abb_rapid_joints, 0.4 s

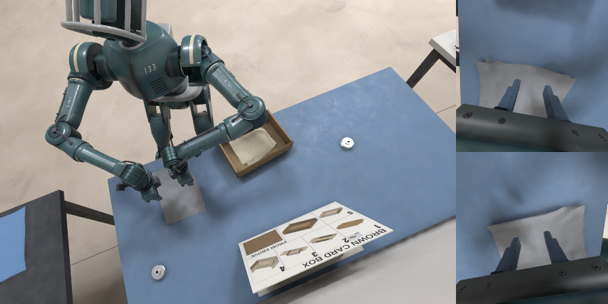R joints 88 5 -95 73 -90 85 131, 489 35 875, 0 -1 -100, -89 -46 0, 44. L joints 93 42 -101 109 89 -81 4, 429 158 878, 1 0 -100, 89 46 1, 43. Torso joints 348. Base. Camera 724 438 1776, -41 -12 -90, -5 99 -11
T_ROB_R: MoveAbsJ [88.3,4.6,-95.1,72.9,-90.3,84.7,131.2], vmax, fine, tool0;
T_ROB_R: g_MoveTo 44.3;
T_ROB_L: MoveAbsJ [93.5,42.2,-101.1,109.3,89.2,-80.7,4.4], vmax, fine, tool0;
T_ROB_L: g_MoveTo 43.4;
Set_torso [347.6];
Set_base [0.0,0.0,0.0];

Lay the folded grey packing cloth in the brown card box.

T_ROB_R: MoveAbsJ [83.9,4.6,-97.9,72.8,-93.6,80.4,131.7], vmax, fine, tool0;
T_ROB_R: g_MoveTo 54.4;
T_ROB_L: MoveAbsJ [87.6,39.9,-103.3,107.5,83.7,-75.9,5.5], vmax, fine, tool0;
T_ROB_L: g_MoveTo 54.3;
Set_base [0.0,0.1,0.0];
